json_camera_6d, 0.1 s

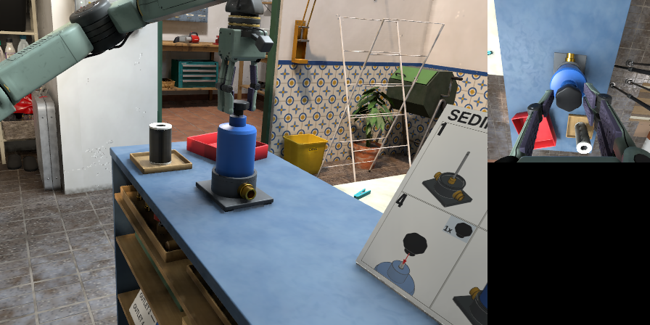R -10 -124 885, -7 95 32, -82 13 -56, 52. Base. Camera 371, 7 -95 -32
{"arm": {"position": [-0.010, -0.124, 0.885], "rotation": [0.566, 0.299, -0.769, -0.822, 0.127, -0.555], "gripper": 0.052}, "base": [0.000, 0.000, 0.000]}

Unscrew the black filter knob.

{"arm": {"position": [-0.010, -0.124, 0.884], "rotation": [0.232, 0.325, -0.917, -0.970, 0.012, -0.242], "gripper": 0.052}, "base": [0.000, 0.000, 0.000]}
